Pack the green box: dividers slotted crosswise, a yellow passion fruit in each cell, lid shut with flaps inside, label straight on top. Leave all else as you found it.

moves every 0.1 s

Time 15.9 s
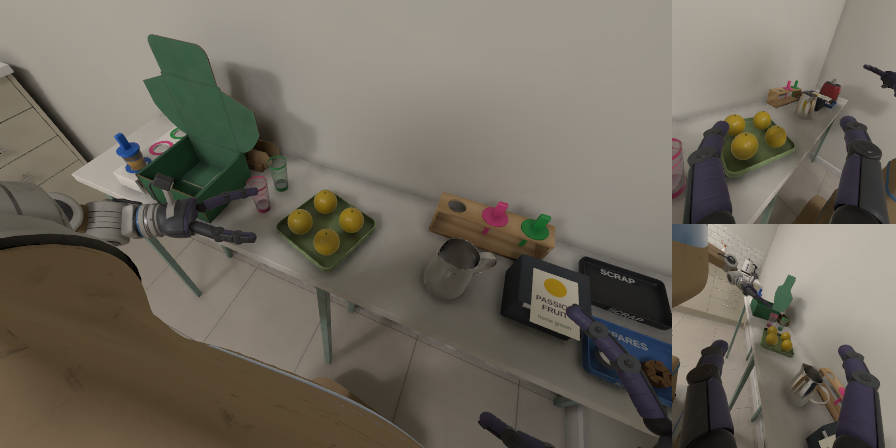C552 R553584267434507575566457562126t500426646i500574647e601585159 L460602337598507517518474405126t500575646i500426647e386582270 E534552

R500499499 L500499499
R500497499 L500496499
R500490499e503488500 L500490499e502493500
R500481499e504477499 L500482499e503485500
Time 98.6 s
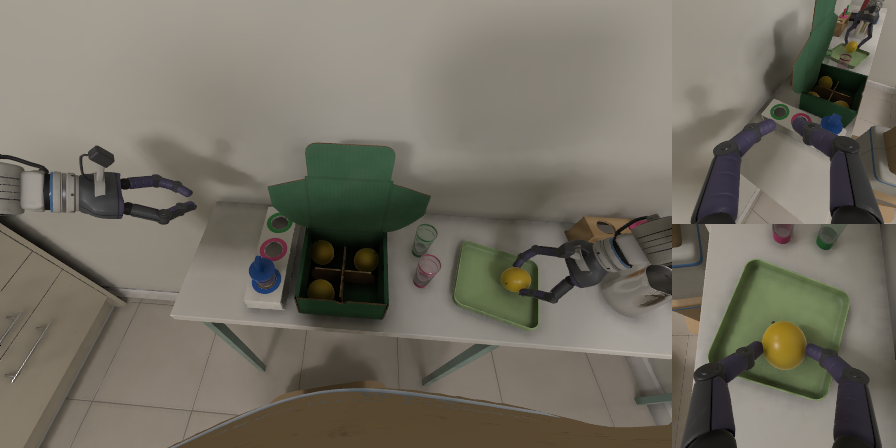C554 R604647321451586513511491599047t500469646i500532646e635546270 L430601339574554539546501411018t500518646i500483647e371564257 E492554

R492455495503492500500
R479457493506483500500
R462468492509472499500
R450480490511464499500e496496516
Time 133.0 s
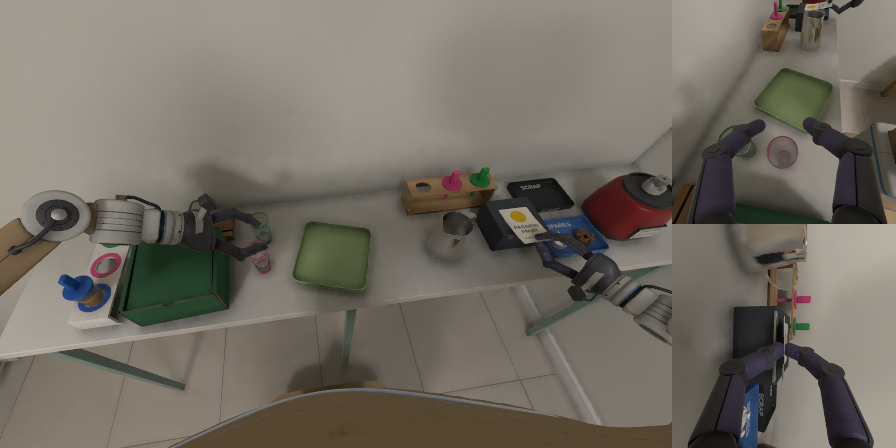C554 R617640340451522585497403523000t500494645i500506645e625582243 L458627336575559530537500407044t500530646i500470647e385578264 E492554

R498456482499500500500
R485452481498499499500t500507497
R472454481498498499500
R462457481498498500500
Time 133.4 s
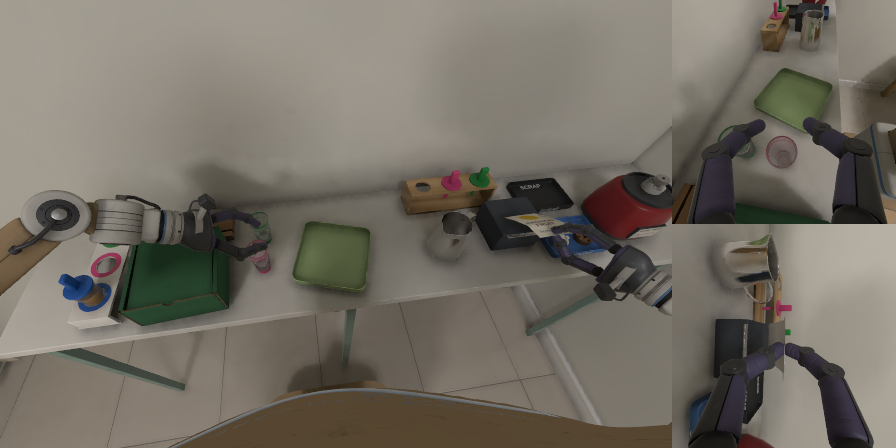C554 R611622333451525583496404526000t500494645i500506646e631570228 L458627336575559530537500407044t500530646i500470647e385578265 E492554

R456464483498499500500
R449473485497499500500
R443483488497499500500e492505485
R439491490498498500500e489516492
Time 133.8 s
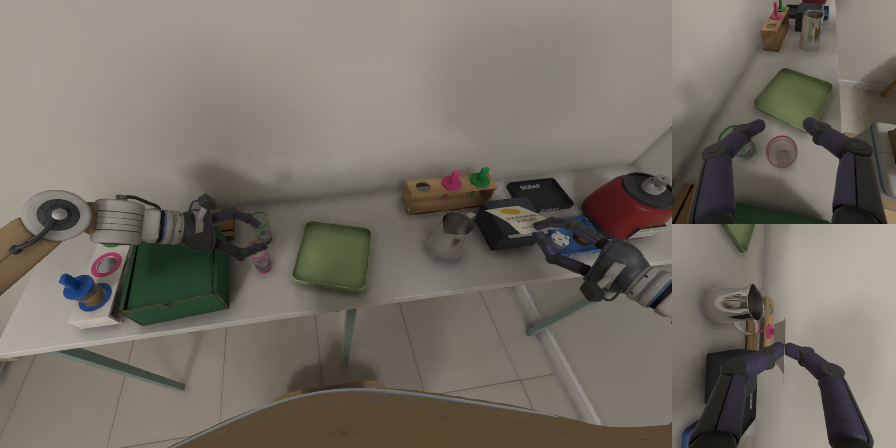C554 R592612327450529582495405531000t500494645i500506646e630566218 L458627336575559530537500407044t500530646i500470647e386578265 E492554

R439496492498498500500
R440499493497498500500
R440500494497499500500
R439500494497499500500
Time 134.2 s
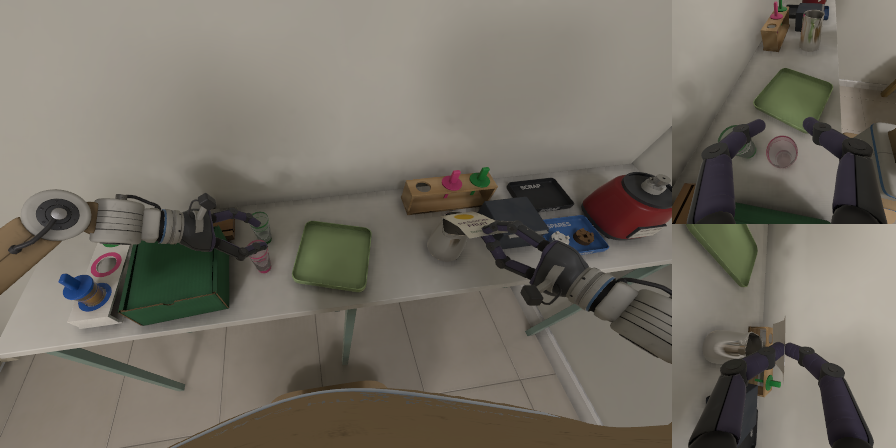C554 R567611325449532580494406534000t500494645i500506646e625575219 L458627336575559530537500407044t500530646i500470647e386577265 E492554

R440500494497499500500
R442501495497498499500
R444503496497498499500
R445504498
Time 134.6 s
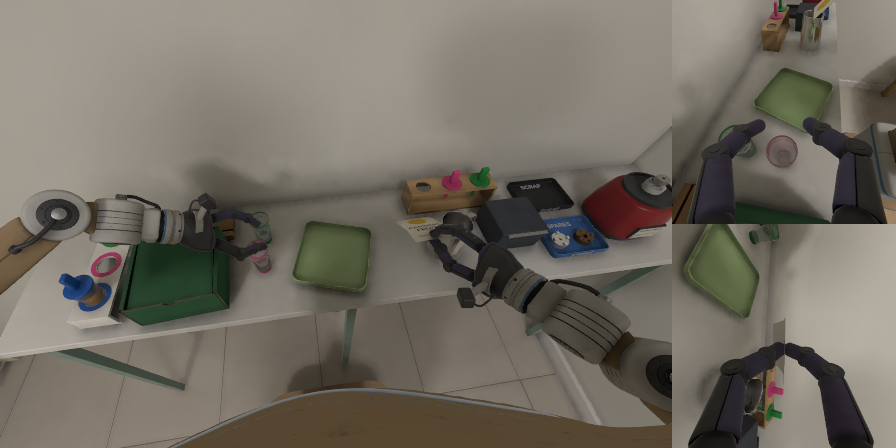C554 R543612323448536578493408538000t500494645i500506646e612591222 L458627336575559530537500407044t500530646i500470647e386577265 E492554

R447504499497499500500e453532510
R448505500497499500500e451527510
R449506500497499499500
R448507501497499499500
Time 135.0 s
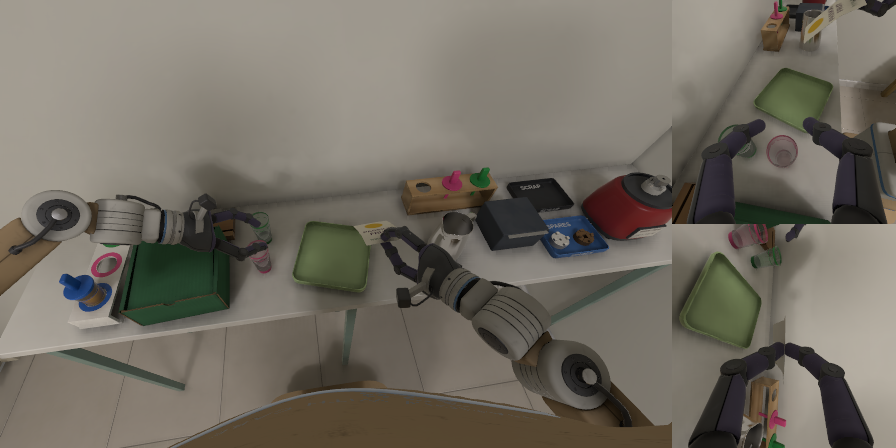C554 R521615324448539576492409541000t500494645i500506646e590603224 L458627336575559530537500407044t500530646i500470647e386578265 E492554

R449506501497499500500
R450506501497499500500
R452506501
R459505501498499499500
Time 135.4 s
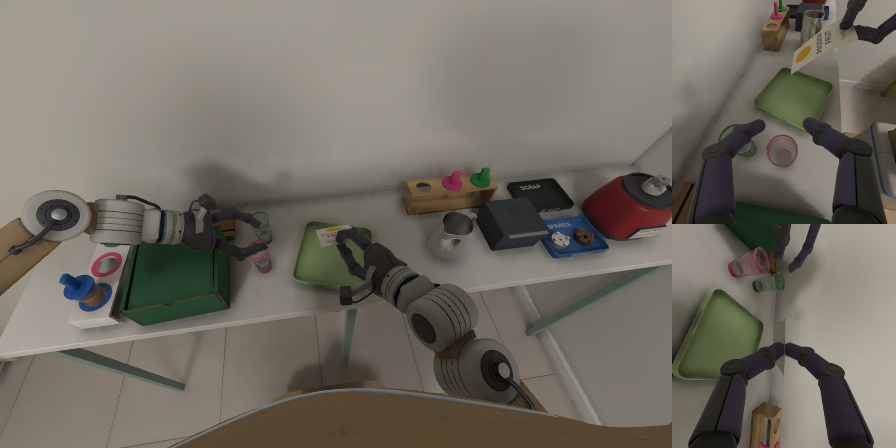C554 R500618325447542574491411544000t500494645i500506646e567606225 L458627336575559530537500407044t500530646i500470647e386578265 E492554

R468503501498499500500
R483501500
R495500499
hold
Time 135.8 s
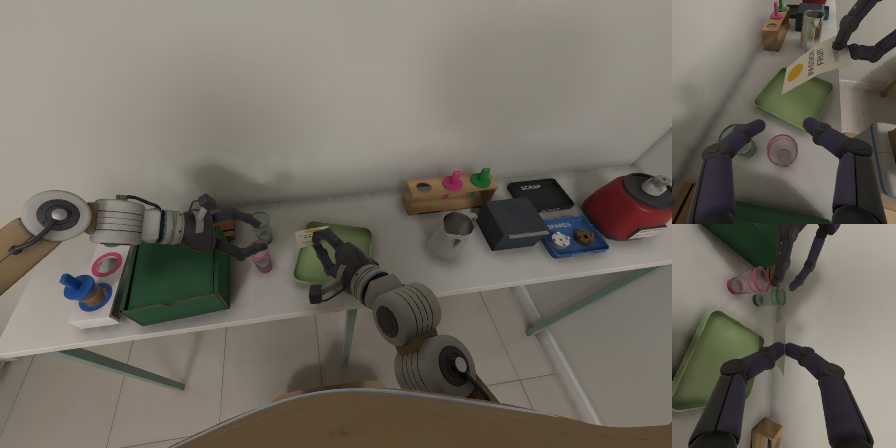C554 R491619325446543572491412546000t500494645i500506646e559606226 L458627336575559530537500407044t500530646i500470647e386578265 E492554

hold
hold
hold
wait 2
R503499499
